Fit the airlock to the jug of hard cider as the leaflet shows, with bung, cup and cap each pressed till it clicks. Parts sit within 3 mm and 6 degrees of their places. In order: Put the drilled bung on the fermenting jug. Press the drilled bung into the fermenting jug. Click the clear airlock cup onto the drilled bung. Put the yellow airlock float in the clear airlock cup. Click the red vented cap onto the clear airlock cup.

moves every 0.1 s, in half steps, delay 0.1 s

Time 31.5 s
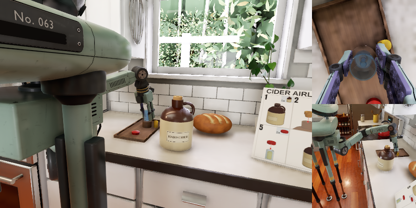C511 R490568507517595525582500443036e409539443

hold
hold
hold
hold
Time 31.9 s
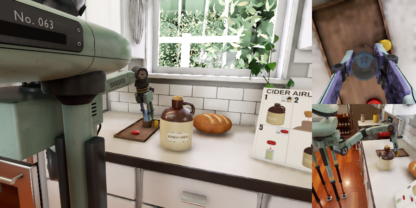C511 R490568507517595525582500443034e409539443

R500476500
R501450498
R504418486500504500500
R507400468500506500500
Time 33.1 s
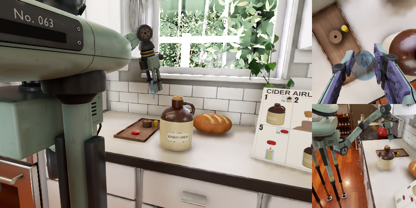C511 R500522473523595521567500426034e415517438

R547446390498520499500
R553468388498522499500
R551490402498518499500
R541502424498514499500
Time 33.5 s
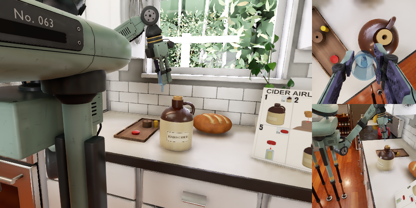C511 R510512451526595518556501417034e421508435

R525506456
R509504484
hold
hold
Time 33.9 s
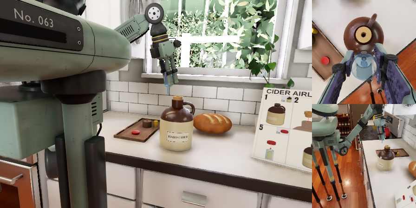C511 R515513443526595516552500415034e424507435

hold
hold
R518502510
R534504521
R545506526e543500512
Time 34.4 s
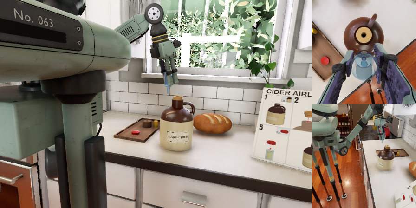C511 R515513444527595516552500415034e425507435

R545508528502502501500
R534508521
R522508514
R510512507
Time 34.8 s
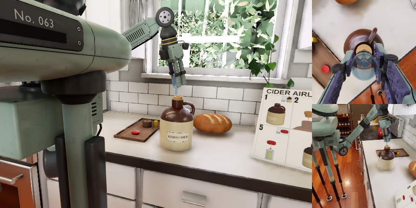C511 R524515449526595516552500414034e433507437

R504518502
R500524500
R500526500
R500530500
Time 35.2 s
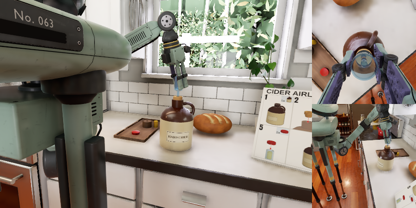C511 R525518450526595516552500414034e433508438

R500530500
R500520500
hold
hold
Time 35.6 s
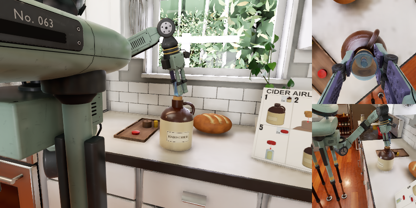C511 R525523450527595516552500414034e431511440

R501510503
R501516503
R501520503
R503524503
R503524503
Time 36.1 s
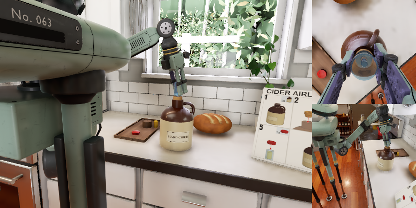C511 R525523450527595516552500414034e431511440

R503522503
R503516503
R501510503
R501508503
hold
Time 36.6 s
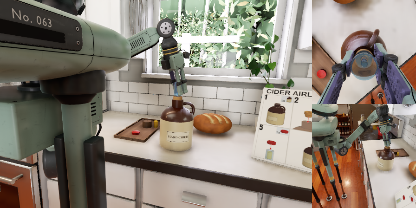C511 R525523450527595516552500414034e431511440

hold
R502504501
R500500500
hold
R500498500
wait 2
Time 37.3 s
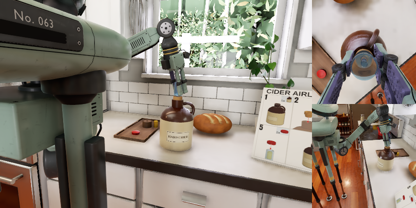C511 R525523450527595516552500414034e431511440

hold
R500498500500500500517
hold
hold
hold
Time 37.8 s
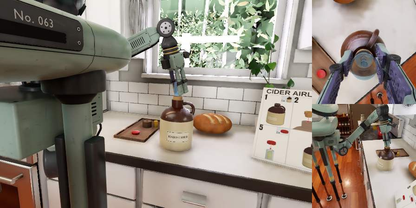C511 R525523450527595515552499414044e431511440

hold
hold
R491488496503500499500
R475464487505500493500
R452440484507500488500
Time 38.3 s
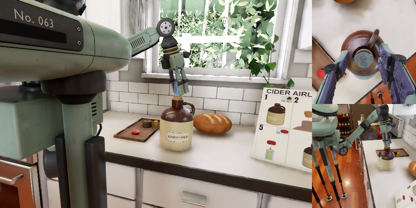C511 R525522450527595516552500414051e431510439

R429428493509500484500
R419452526507502488500
R420496570503502493500
R438542600499502497493e455562518
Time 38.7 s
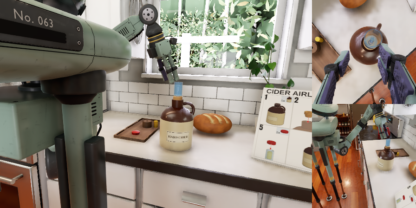C511 R512510449536591522551501414051e419510436

R455570609499502502500e471566522
R469588608498500504500e477570523
R476596603
R479600600
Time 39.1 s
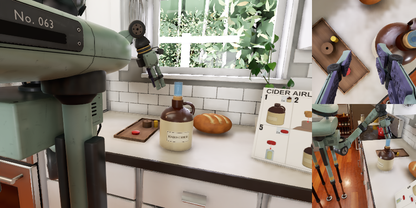C511 R501522470536591521550500414044e411524439

R481600596
R485604596
R489606591503498499500
R498598575
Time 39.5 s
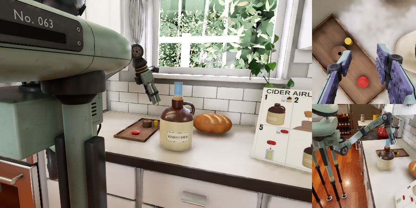C511 R497543490536591520551499414044e408537443

R509590556503498499500
R514564532
R510530513
R503506503
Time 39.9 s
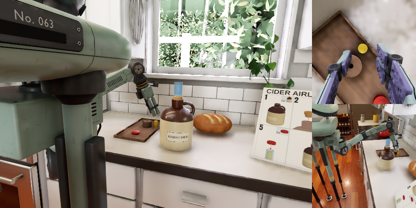C511 R498561502536591521551500414044e409547445

hold
hold
R508526506
R515548511
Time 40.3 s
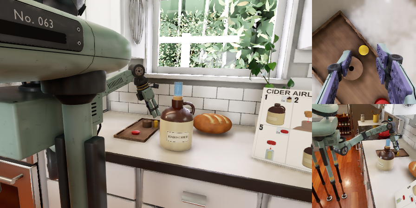C511 R498562503536591522551500414044e409547445

R519554511
R516538509e508526506
R509522504
hold
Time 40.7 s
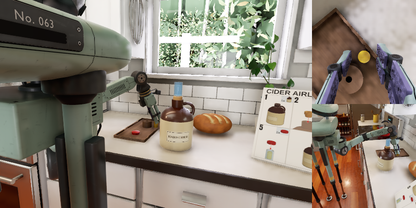C511 R501571505536591522551500414044e410552446

hold
R500498500500498500473
hold
R500500500500500500500
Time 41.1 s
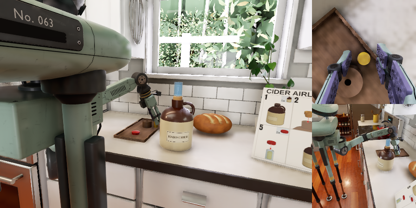C511 R502572505536591522552500415043e410553446

hold
hold
hold
hold
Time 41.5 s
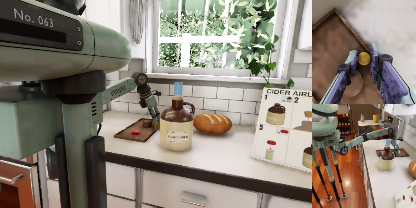C511 R502572505536591522552500415022e410553446

hold
R501474498
R503446493
R513416471501500498500
R519404445
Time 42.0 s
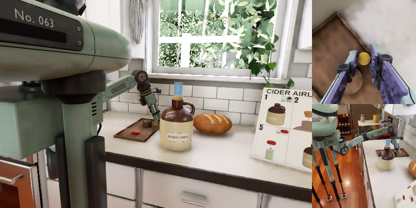C511 R502567505536591522552500414022e411550446

R520396424
R514394412
R502398409
R492398407
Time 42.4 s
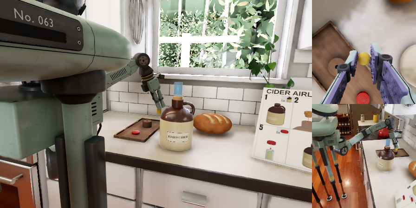C511 R506546491537590523552500415022e412538445

R484398406e498444480
R483398408
R488400406
R496400403498500504500
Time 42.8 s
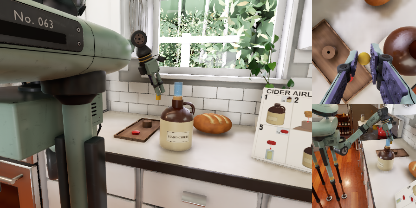C511 R503525471537590523552500415022e412526440

R515408398
R535418398
R547442416
R550458434
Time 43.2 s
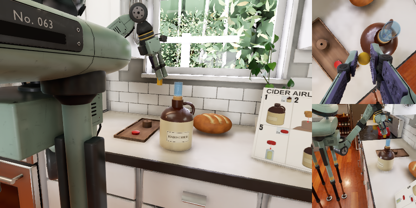C511 R506506451535591523552501415022e417511435

R533478464499500497500
hold
R500500500
hold
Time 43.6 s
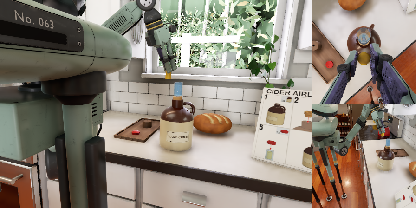C511 R513501442536591522552500415022e422504432

R504500502
R519502512
R534504521
R545508526
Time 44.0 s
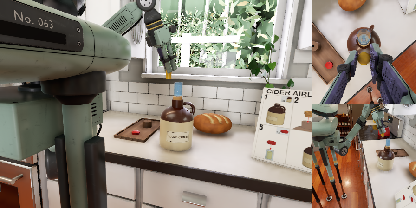C511 R514501443536591522552500415022e423504433

R545508526e538500512
R536508522
R524510515
R512512507
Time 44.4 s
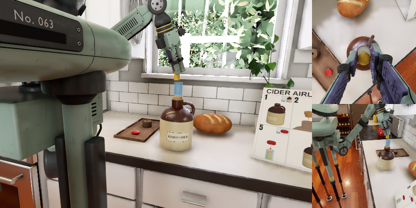C511 R523502448536591522552500415022e431504435

R504512502
R500516500
R500520500
R500522500
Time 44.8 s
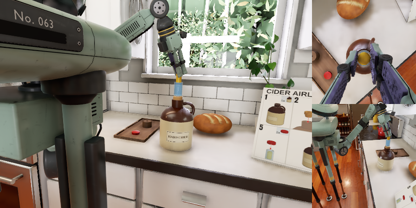C511 R524505449536590522552500415022e431505436

R500522500
R498514499
hold
hold
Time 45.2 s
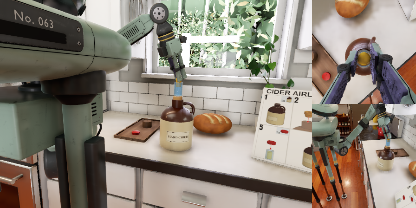C511 R524509449536590522552500415022e429507437

hold
R500500500500500500513
hold
hold
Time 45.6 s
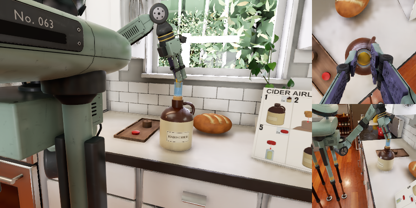C511 R524509449536591522552500415026e429507437

hold
hold
hold
R492490499501500498523
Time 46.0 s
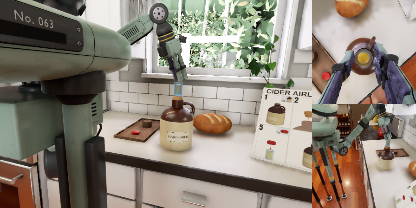C511 R524509449536590522552500415035e429507437

R475472493502502496500
R443470495
R407490504500504500500
R388524517498504504500
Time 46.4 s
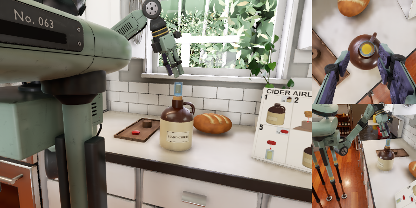C511 R517505448538590523551500414055e425507435

R390556529497504507500
R408580537495504507500e415564494
R423598543495502507500e417564486
R433604545497500507500e419550472
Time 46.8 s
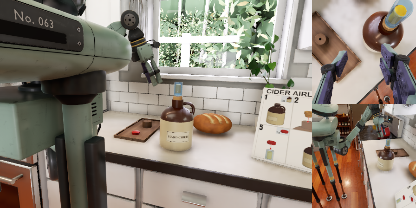C511 R495517454536591520549500413058e407518434

R439606546498498506500e426546468
R440608548498498504500
R440610548498498504500
R446610549498496504500
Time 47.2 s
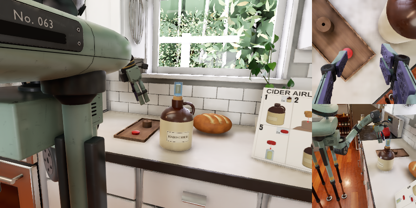C511 R483539464533593519550500413058e392530429

R451610549
R465602541499498502500
R482590532499498502500
R498562519
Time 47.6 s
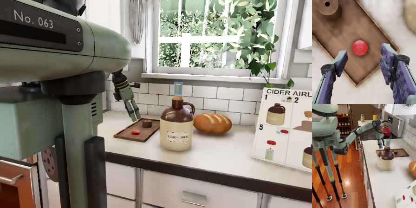C511 R474561473531593518551500414058e384545426

R503528508
hold
hold
hold
hold
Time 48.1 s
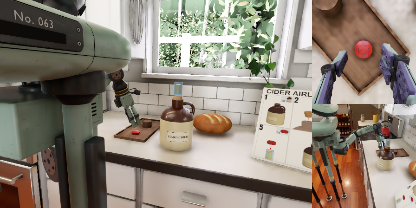C511 R474567474531593519552500414058e383550426

R505516504
R509532508
R513542510
R514540508
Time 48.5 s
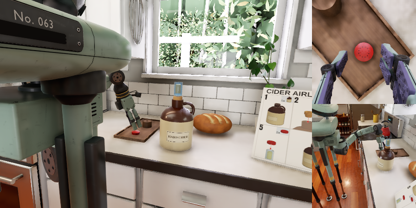C511 R475571476531593519552500414058e383551427

R511532505
R507522503
R504512502
R502504501
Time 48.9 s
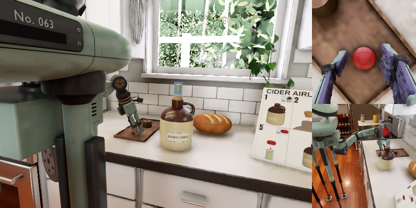C511 R477577477531593519552500414058e384555427

hold
R500498500500500500465
hold
hold
hold
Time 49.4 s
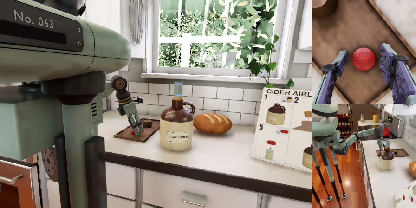C511 R477577477531593519552500414054e384555428

hold
hold
hold
hold
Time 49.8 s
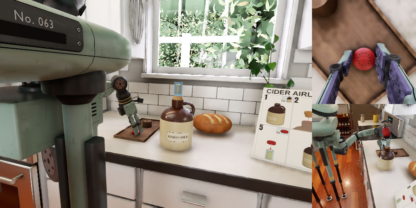C511 R477577477531593519552500414040e384555428

hold
hold
R500478500
R501454498
R506424485
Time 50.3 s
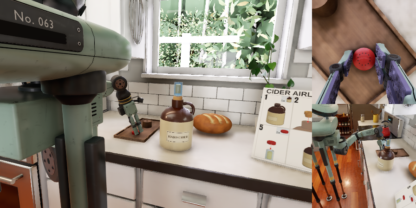C511 R477576477531593519552500414040e384554428

R517406470
R526394455
R531392444500502500500e528434510
R534392441
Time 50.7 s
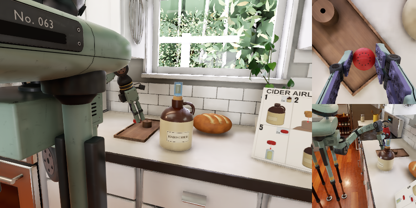C511 R480558471531593519552500414040e387542429

R536392441499500497500
R542394442
R548398444501500498500
R558400446
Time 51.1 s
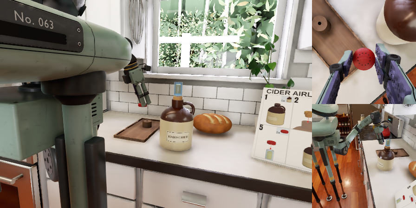C511 R488536459531593519552500414040e395527430

R565408450
R577414452
R585422458500500500500
R578440466499500502500e582444501
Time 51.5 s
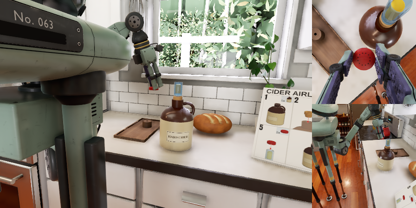C511 R501516449531593519551500414040e408510430

R562456477e575470513
R538476488498498499500e548492514
hold
R502500501
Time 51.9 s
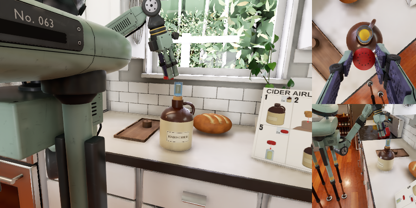C511 R514506443530594518552500414040e423502431

hold
R506502502
R526504515e524502510
R546506529e545504517
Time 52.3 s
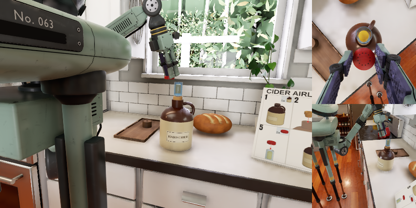C511 R515506443530593518552500415040e423502431

R550510530e546504515
R540512524503500499500e530504511
R521510511e517508512
R507508503e510514513
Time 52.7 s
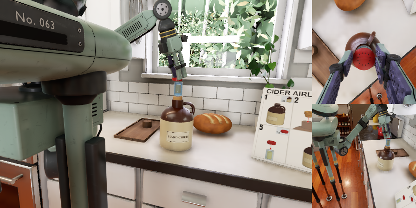C511 R524508449530594518552500415040e432503434

R500508500e504518515
R500510500e507518514
R500512500e504514511
R500512500
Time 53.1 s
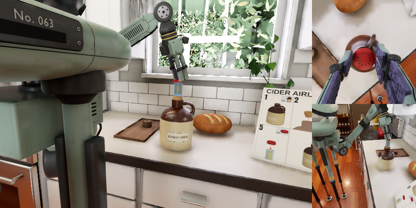C511 R525510449531593519552500415040e433506437

hold
R500504500
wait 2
R500508500
R502510501
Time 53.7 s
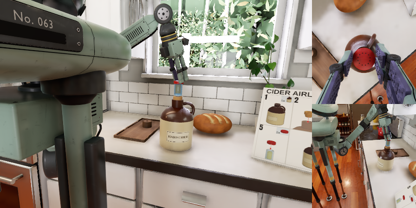C511 R525511449531593519552500415040e433507438

R501514503
R501516503
R504516502
R504514502
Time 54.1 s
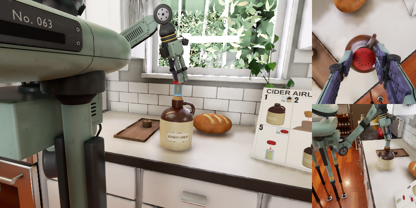C511 R525511449531593519552500415040e433508438

R502510501
R502506501
R502504501
hold
hold
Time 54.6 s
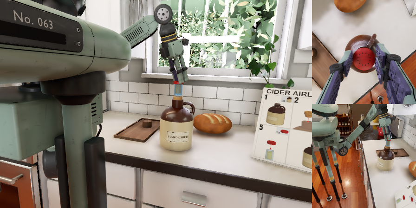C511 R525511449531593519552500415040e433507438

R500500500
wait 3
R500500500500500500517
hold
hold
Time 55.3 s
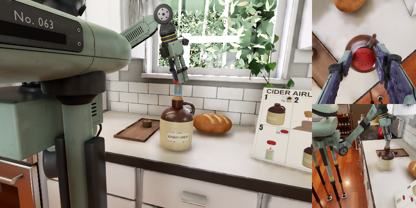C511 R525511449531593519552500415045e433507438

hold
hold
hold
R494492498501500498523
R481472489502500494500
